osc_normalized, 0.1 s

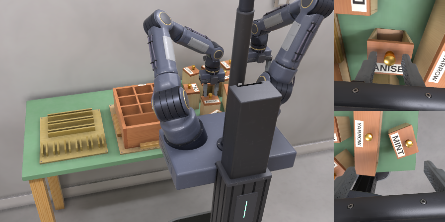R 320 -257 245, 0 0 -100, 1 -100 0, 110. L 389 -84 122, 0 0 -100, -9 -100 0, 40. Base. Camera -1039 509 1147, 78 -21 -59, -26 -97 0

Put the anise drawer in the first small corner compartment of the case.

[0.000, 0.000, 0.000, 0.000, 0.000, 0.000, -1.00, 0.000, -0.001, -0.003, 0.000, 0.000, 0.000, 0.28, 0.000, 0.000, 0.000]
